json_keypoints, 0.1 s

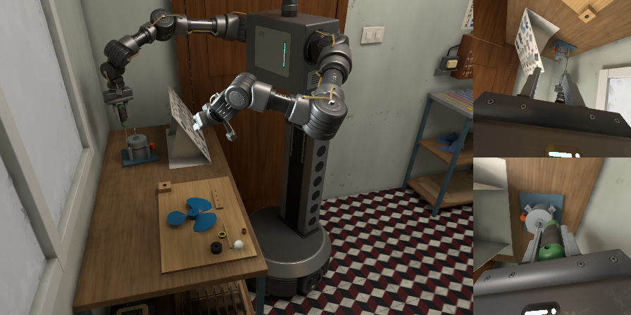R 673 -345 234, 0 0 -100, 100 2 0, 33. L 531 114 326, 0 -78 -62, 100 0 0, 40. Base. Camera 1038 1063 842, -48 -71 -52, -82 57 -2
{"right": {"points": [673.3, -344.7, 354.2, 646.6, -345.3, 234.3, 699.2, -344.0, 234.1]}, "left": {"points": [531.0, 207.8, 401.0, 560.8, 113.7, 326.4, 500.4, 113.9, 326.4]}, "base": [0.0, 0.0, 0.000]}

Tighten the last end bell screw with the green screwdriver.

{"right": {"points": [673.0, -344.8, 350.5, 653.0, -346.5, 230.6, 692.5, -343.0, 230.5]}, "left": {"points": [531.0, 207.8, 401.1, 560.7, 113.5, 326.6, 500.3, 113.9, 326.6]}, "base": [0.1, 0.0, 0.000]}
